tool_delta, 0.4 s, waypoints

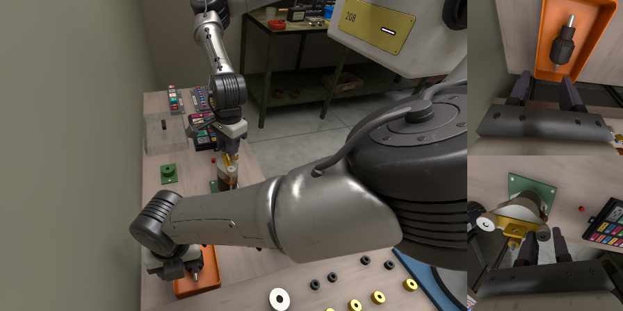R -6 427 483, 0 100 0, -66 0 75, 28. L -100 489 183, 0 100 0, 97 0 23, 50. Base. Camera 591, 2 69 73, 100 -3 0

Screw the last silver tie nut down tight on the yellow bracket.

R501503499500500468500 L500500500 B500500500
